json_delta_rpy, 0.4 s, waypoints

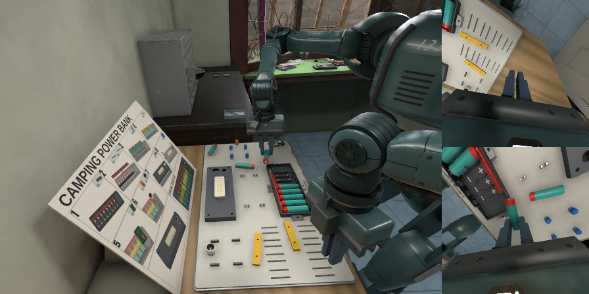R 380 -140 61, -10 3 -99, 96 -27 -10, 17. L 360 297 137, -1 0 -100, -31 95 0, 6. Base. Camera 530 539 499, 0 -86 -52, -100 3 -5

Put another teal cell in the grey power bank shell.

{"right": {"position": {"x": -33.3, "y": 74.5, "z": 1.5}, "rotation": {"roll": 1.9, "pitch": 6.8, "yaw": -48.7}, "grip": 0.00}, "left": {"position": {"x": 0.6, "y": -0.4, "z": 1.3}, "grip": 0.07}, "base": {"forward": -0.4, "left": -0.3, "turn_left": 0.0}}
